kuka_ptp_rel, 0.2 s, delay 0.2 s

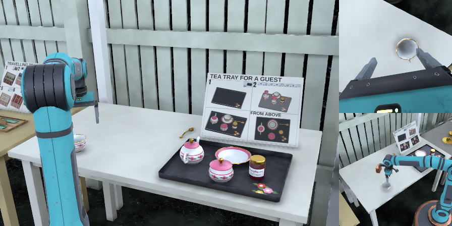R joints -59 -1 105 0 76 -3, 359 501 140, 0 -1 -100, -88 47 -1, 109. Camera -222 -854 720, 57 74 -36, 78 -62 -4

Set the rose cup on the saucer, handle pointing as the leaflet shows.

PTP_REL {A1 -0.21, A2 0.32, A3 0.90, A4 0.01, A5 -1.24, A6 0.21}
